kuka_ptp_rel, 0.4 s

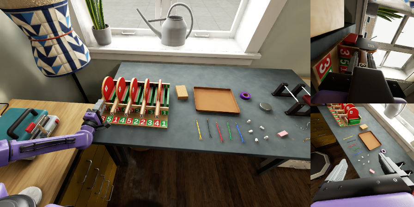R joints 143 105 66 94 89 104 -113, 446 -492 321, 53 60 -60, 85 -33 41, 94. L joints 63 79 74 110 -73 63 31, 568 397 87, 100 6 1, -1 0 100, 27. Torso joints 783. Camera 128 15 638, 67 13 -73, 20 -98 0

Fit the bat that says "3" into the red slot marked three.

R: PTP_REL {A1 0.00, A2 0.06, A3 0.07, A4 0.01, A5 -0.05, A6 0.08, A7 -0.05}
L: PTP_REL {A1 0.03, A2 0.04, A3 -0.01, A4 0.12, A5 0.07, A6 0.06, A7 -0.16}
L: GRIP(44.2)
